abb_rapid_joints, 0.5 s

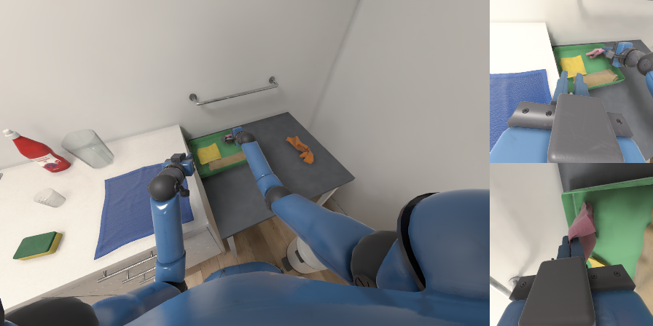R joints -10 37 58 6 -37 84, 823 -73 871, 82 20 -53, -52 -12 -85, 6. L joints -9 3 137 -1 -77 1, 561 141 1017, 88 -12 -46, -14 -99 0, 16. Torso joints 601. Base. Head -10 52. Camera 104 -13 1520, 60 -11 -79, -17 -98 0
T_ROB_R: MoveAbsJ [-9.8,37.2,57.9,5.8,-37.3,83.9], vmax, fine, tool0;
T_ROB_R: g_MoveTo 6.3;
T_ROB_L: MoveAbsJ [-9.5,2.6,136.7,-1.4,-76.8,0.9], vmax, fine, tool0;
T_ROB_L: g_MoveTo 15.9;
Set_torso [601.3];
Set_base [0.0,0.0,0.0];
Set_head [-10.1,52.1];

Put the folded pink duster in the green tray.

T_ROB_R: MoveAbsJ [-10.0,35.0,62.0,4.8,-40.8,84.4], vmax, fine, tool0;
T_ROB_R: g_MoveTo 5.8;
Set_base [-0.2,-0.1,0.0];
